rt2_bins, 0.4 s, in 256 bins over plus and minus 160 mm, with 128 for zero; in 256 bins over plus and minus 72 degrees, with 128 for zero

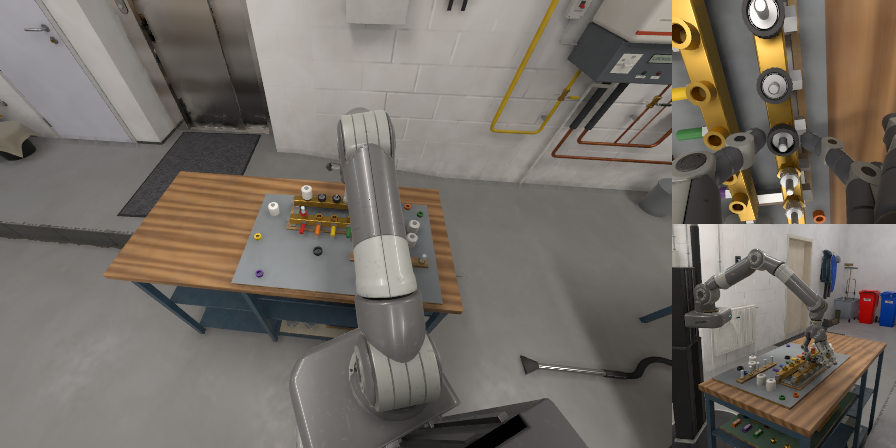R 695 -222 101, 0 0 -100, 78 -63 0, 38, tips 0 -32 176, 30 110 168, 0 29 178, -30 110 168. Base. Head -22 51. Camera 11 128 861, 58 -24 -77, -38 -92 0

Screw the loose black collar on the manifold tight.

0 128 128 128 128 128 213 202 128 131 128 128 136 121 128 125 128 128 136 121 128 128 128 128 128
